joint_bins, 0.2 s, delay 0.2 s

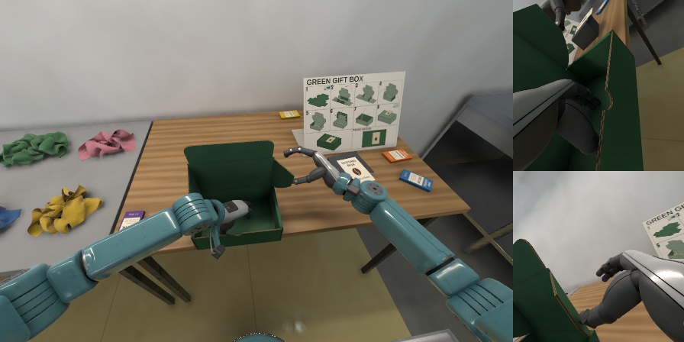R joints 18 34 -19 89 132 -29 -31, 542 -169 933, 21 95 -23, 93 -12 35, 71, tips 14 6 124, 21 92 125, 4 92 125. L joints 48 24 -71 100 30 -58 15, 456 5 797, 11 6 -99, -58 82 -2, 78, tips 14 1 124, 21 -92 125, 5 -92 125. Torso joints 305. Base. Head -8 47. Camera 146 -12 1361, 68 -10 -73, -15 -99 0

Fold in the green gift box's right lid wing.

137 108 131 109 129 103 110 207 128 127 128 128 128 128 128 128 128 128 128 128 128 128 128 128 166 128 127 129 128 128 128 128 128 128 128 128 128 128 128 128
